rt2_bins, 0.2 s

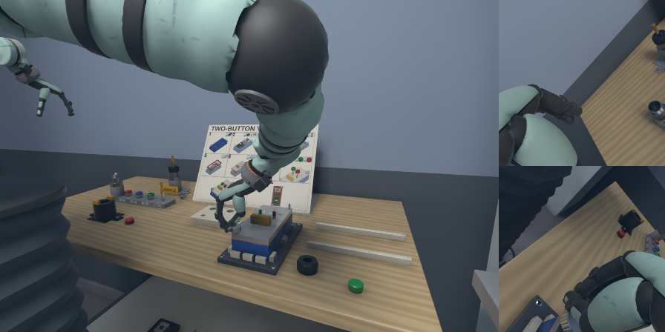R 337 -332 74, 0 0 -100, -1 100 0, 0, tips 25 45 96, 19 49 104, 6 52 104. L 427 364 328, 0 0 -100, -100 0 0, 81, tips 13 10 103, 18 -89 104, 3 -90 105. Base. Camera -129 -592 321, 89 41 -21, 41 -91 -3

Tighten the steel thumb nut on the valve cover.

0 128 128 134 128 128 128 225 127 111 135 130 140 131 128 140 132 128 127 128 128 128 128 0 128 128 128 128 128 128 128 128 128 128 128 128
